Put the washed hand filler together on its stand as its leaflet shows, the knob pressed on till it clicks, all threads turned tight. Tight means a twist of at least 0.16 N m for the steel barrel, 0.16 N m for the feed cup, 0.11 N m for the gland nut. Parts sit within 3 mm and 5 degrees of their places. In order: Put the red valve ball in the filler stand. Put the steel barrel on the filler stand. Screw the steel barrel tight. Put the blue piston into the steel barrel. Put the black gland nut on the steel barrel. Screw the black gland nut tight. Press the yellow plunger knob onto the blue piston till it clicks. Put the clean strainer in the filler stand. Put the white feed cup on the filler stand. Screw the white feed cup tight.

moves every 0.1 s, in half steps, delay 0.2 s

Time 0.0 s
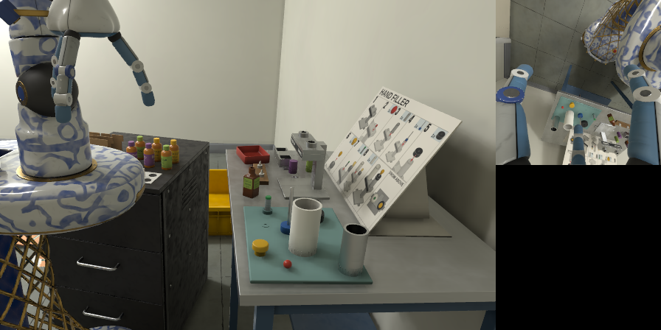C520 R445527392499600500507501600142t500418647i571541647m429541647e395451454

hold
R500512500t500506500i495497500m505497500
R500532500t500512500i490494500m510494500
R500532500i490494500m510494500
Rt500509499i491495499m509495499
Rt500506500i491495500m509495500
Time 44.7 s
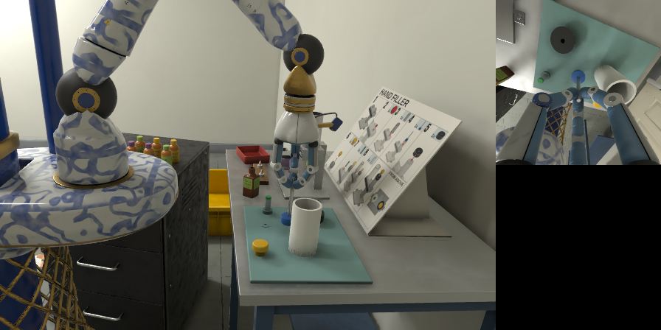C520 R528569438501600500487500401003t500491646i509505646m492504646e462461454

R522398561500484500500
R523398566502484501500
R524402572502484501500
R526404576500484500500
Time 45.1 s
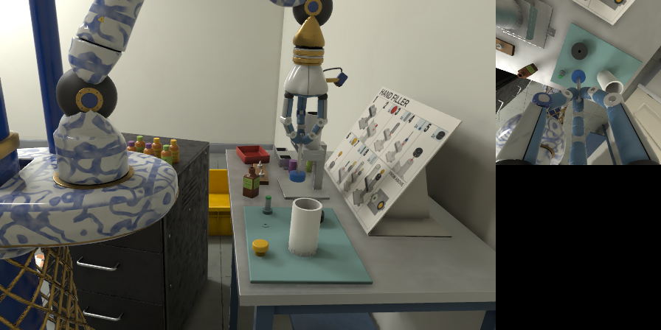C520 R533547450501600500499500400003t500491646i509505646m492504646e455458456

R526406578500484500500
R528412580501484503500
R530420581501484503500
R527438574502488501500
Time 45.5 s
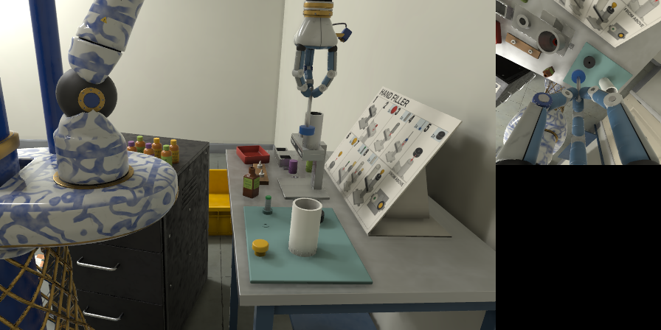C520 R538526467501600499511499401003t500491646i509505646m492504646e457459460

R521460562502490501500
R514486543502492501500
R509508523500494500500
R503512509
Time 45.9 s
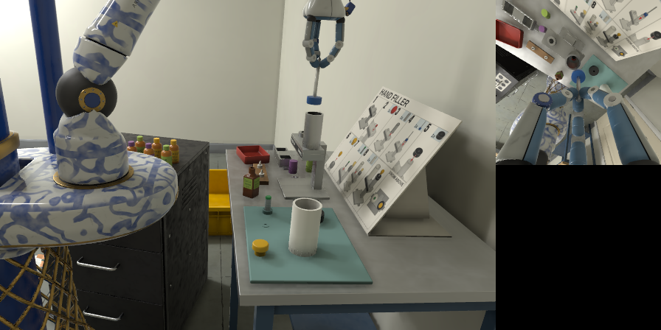C520 R543517481500600500519500402003t500491646i509505646m492504646e464464465

R502506504
hold
hold
hold
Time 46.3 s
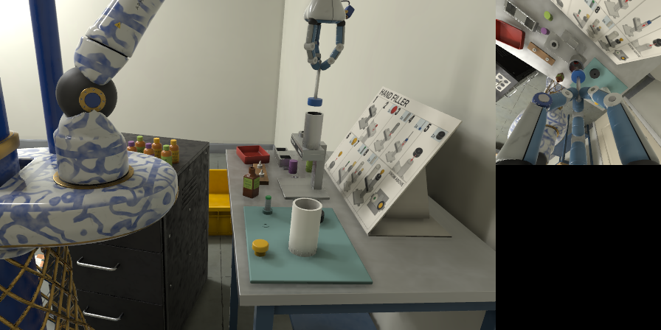C520 R544518482500600499520499402003t500491646i509505646m492504646e464464466

hold
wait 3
R511508520493500507500
R520518535485500514500
R517528531489500512500
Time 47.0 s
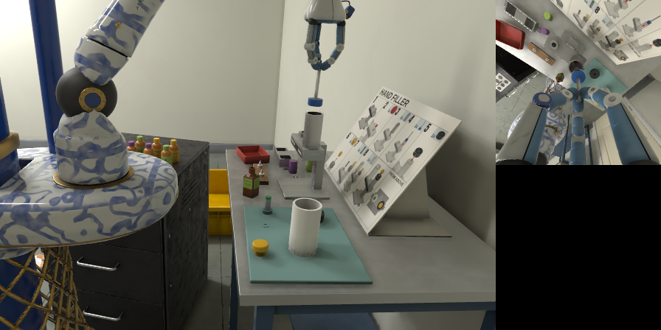C520 R544519483499600498520498402003t500491646i509505646m492504646e467466467

R505528513
R499516502
R501508503
R505504503
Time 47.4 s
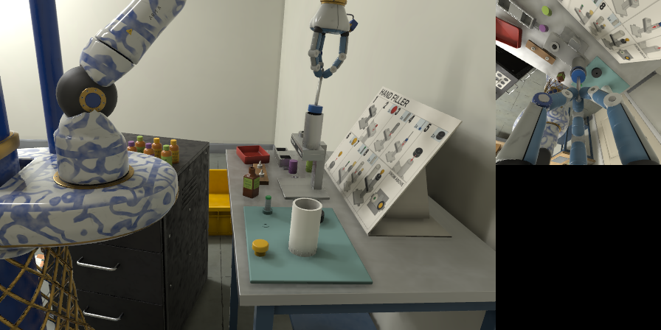C520 R546524487493599493520494402003t500491646i509505646m492504646e473472471

R503500502
R500500500501500498500
R498502499502500497500
R495502494506500495500
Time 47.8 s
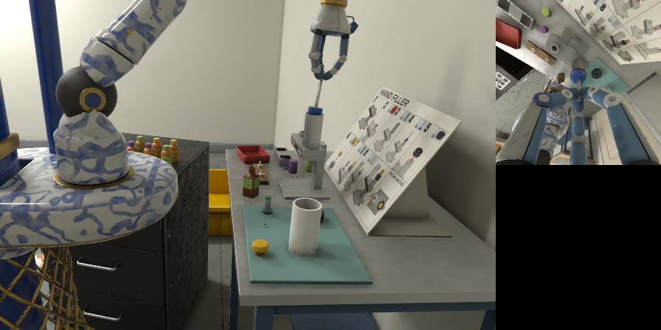C520 R547525488494600493520495402003t500491646i509505646m492504646e473472471

R491504492508500491500
R491506489510500490500
R490506490508500491500
hold
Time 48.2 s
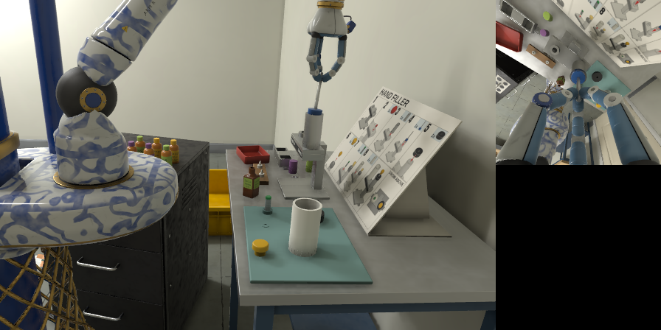C520 R546526486499600499520499402003t500491646i509505646m492504646e467467468

R497500498501500498500
hold
hold
hold
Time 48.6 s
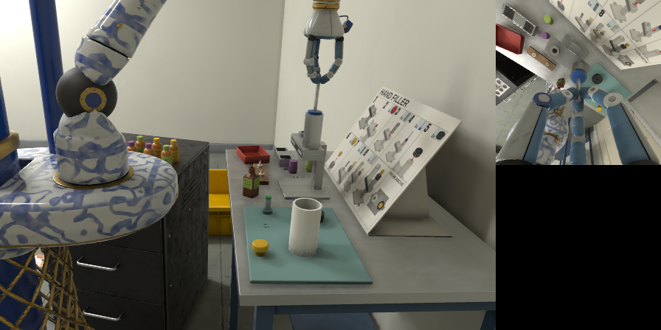C520 R545527485501600501520500402003t500491646i509505646m492504646e465465467

R500516500502500497500
R498534499506500495500
R498546499505500496500
R501552498i487491492m513494493
R500546500
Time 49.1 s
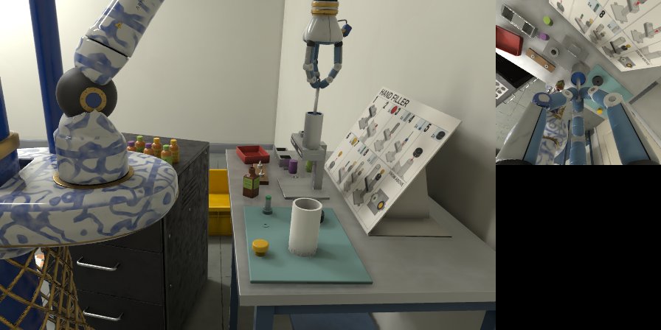C520 R545532485504600503520502402003t500491646i509505646m492504646e463464466

R498532499t500508496i490493494m510496495
R498516499t500503499i496498498m503498498
R500506500t500499500i500501500m499500500
Rt500499500i501501500m499500500
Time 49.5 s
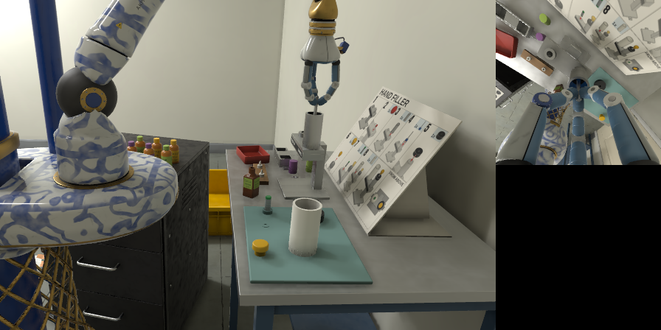C520 R545541485504600503520503402003t500491646i509505647m493505646e464464467

Rt500498500i501501500m498501500
Rt500498499i502501499
Rt500494500i505503500m495503500
Rt500493500i506503500m494504500
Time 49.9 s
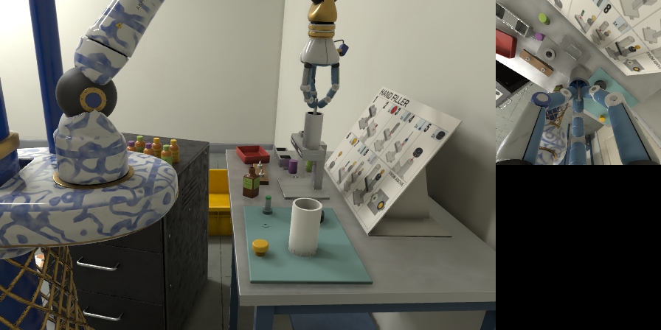C520 R545541485504600503520503402008t500488646i511506646m490505646e464464467

hold
Rm496502500
hold
hold
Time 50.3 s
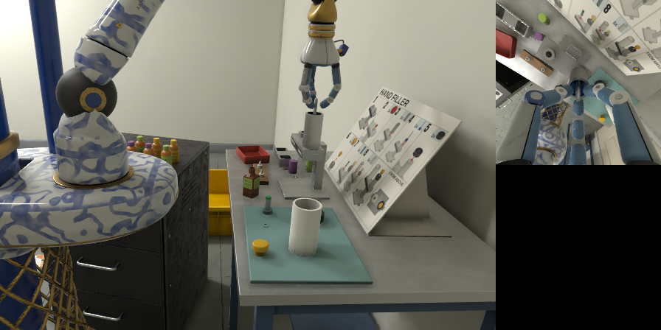C520 R545541485504600503520503402021t500481647i516509647m484509646e464464467

hold
R500478500500484500500
R499458497497466501500
R499452487497456501500
R500460476496450502500t500497500i502502500m497502500
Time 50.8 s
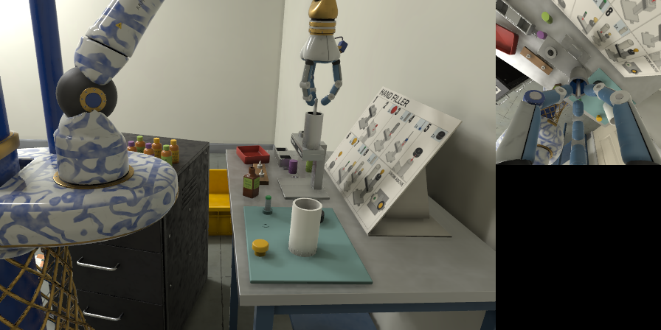C520 R545537485503600503532502405022t500481647i517509647m484509646e464464466

R498494453496442502500t500491500i507504500m493505500
R497532433497432501500t500486500i512507500m488507500
R497562423497418501500t500483500i515509500m485509500
R496582425497406501500t500485500i514508500m486508500
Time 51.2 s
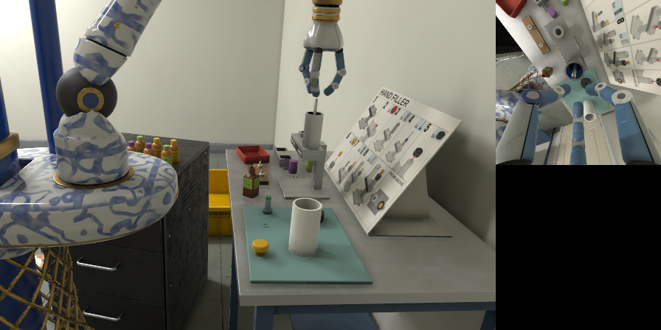C520 R544535475501600501570500428036t500473647i522512647m478513646e464463461

R496596432497402501500i510506500
R497602437498410499500
R495610446500438500500
R497618454500466500500e539526493
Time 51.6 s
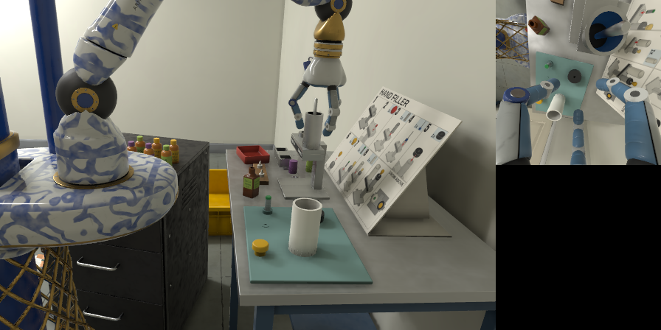C520 R543559458500600500600500497066t500459647i536521647m465521646e468464454

R498614467
R497602479
R498574489
R499546497
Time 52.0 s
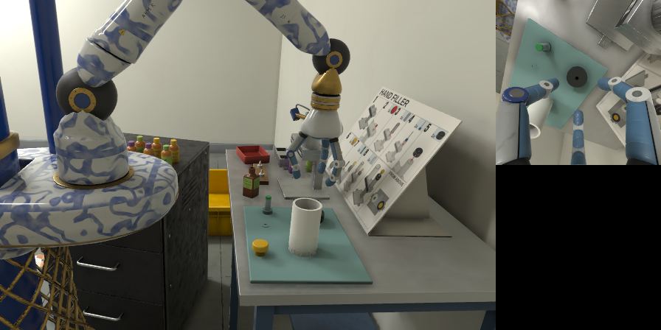C520 R543581452499600500600501507067t500458647i536521647m464521646e477471453

R498524499
R500510500
hold
R500500500
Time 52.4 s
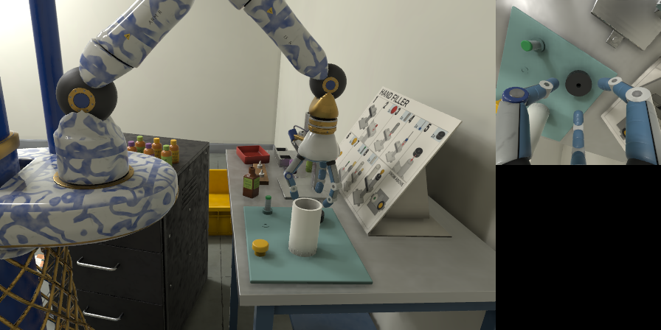C520 R543588452500600500600500506067t500458647i536521647m464521646e480473453

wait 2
R501512498i499500500
R502524497
R502536497
R501540498t500503500i498498500m502499500
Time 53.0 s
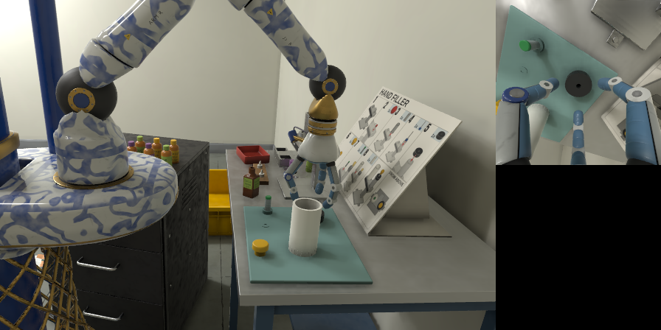C520 R543590451500600500600500506067t500458647i536521647m464521646e482475453

R500536500t500509500i493496500m507496500
R500524500t500503500i499499500m501499500
R500512500t500505499i493496498m506496499
Rt500502500i498499500m501499500
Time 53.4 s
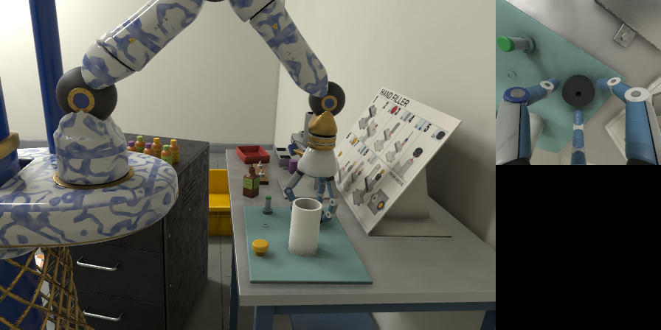C520 R543598451500600500600500506057t500464647i532519647m468518646e485478453

Rt500505500i496498500m504498500
Ri497498501m503498501
Rt500501500
Rt500502499i498498499m502499499
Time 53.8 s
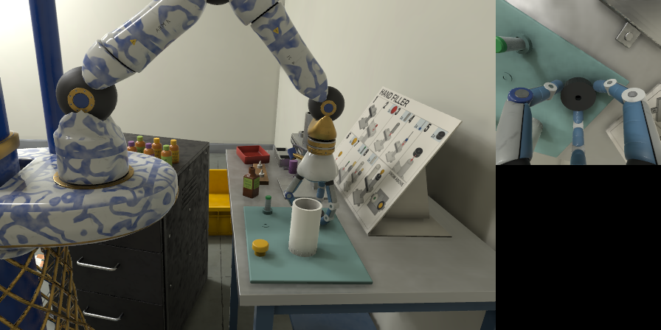C520 R543598451500600500600500506051t500467647i529517647m471517647e486479453

Rt500508498i491495497m508496497
Rt500513496i485491494m514492495
Rt500514495i483490493m516491494
hold
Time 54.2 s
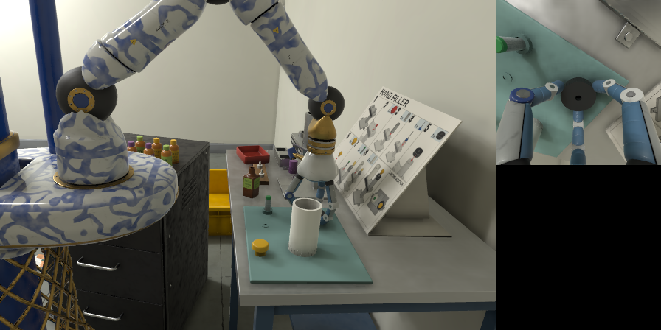C520 R543598451500600500600500506048t500469646i528516646m472516646e486479453

R500496500498496499500
R500482500498482499500t500512496
R500462500500464500500
R499436502502442501500
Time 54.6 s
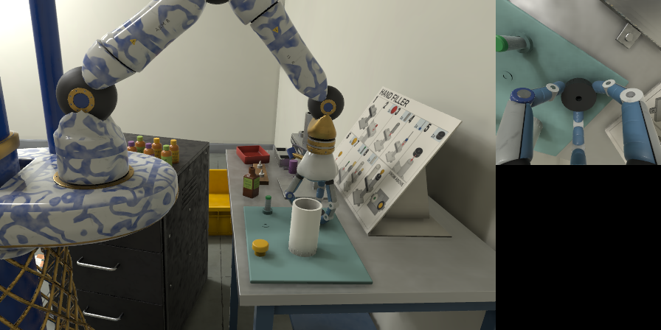C520 R543597451500600500599500512048t500469646i528517646m472516646e485477453

R501414503500422500500
R500402507500408500500
R499396512500400500500
R502394516500398500500
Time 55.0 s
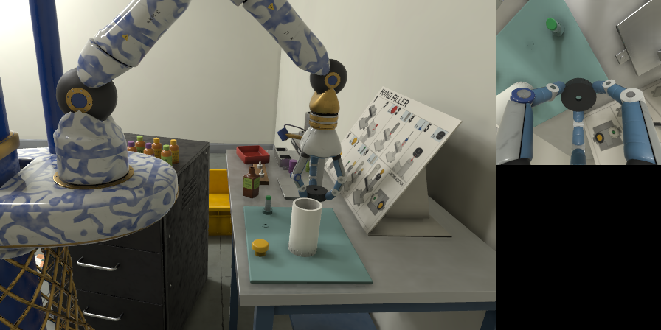C520 R543576453500600500571500571048t500469646i528516646m472516646e477470448

R501396520500398500500
R501398527502398501500
R502398533502398501500
R502402543500398500500
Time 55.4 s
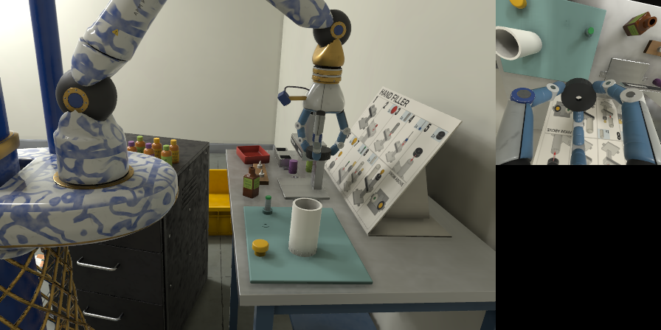C520 R543553458501600500501500600048t500469646i528516646m472516646e468464444

R503408553500398500500
R504416565500398500500
R505428574500400500500
R504452580502406501500
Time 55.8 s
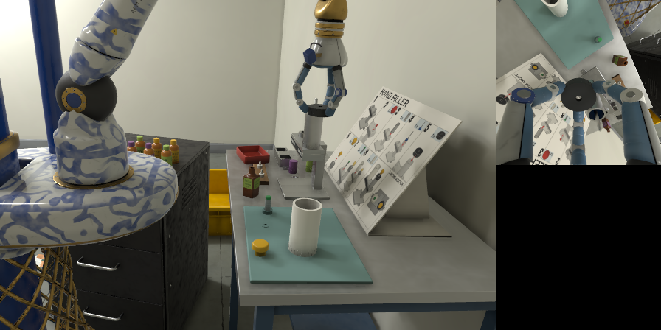C520 R544534470501600500430501571048t500469646i528516646m472516646e466462445

R505476578502416501500
R503498556500438500500
R500512532500462500500
R501512513502482501500
